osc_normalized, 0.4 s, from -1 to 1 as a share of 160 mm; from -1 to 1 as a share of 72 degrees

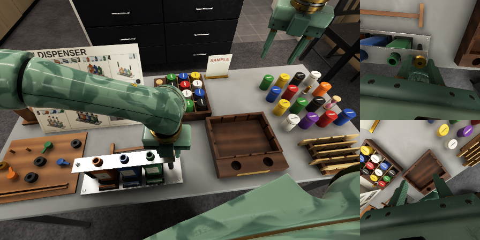R 415 -424 310, 1 0 -100, -71 -71 -1, 59. L 336 -73 133, 0 0 -100, -39 -92 0, 35. Base. Head -22 55. Camera 143 -27 586, 53 -21 -82, -38 -93 0

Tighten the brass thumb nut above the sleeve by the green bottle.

[0.000, 0.000, 0.000, 0.000, 0.000, 0.000, -0.07, 0.002, -0.003, -0.004, 0.000, 0.000, 0.042, 0.36, 0.000, 0.000, 0.000, 0.000, 0.000]
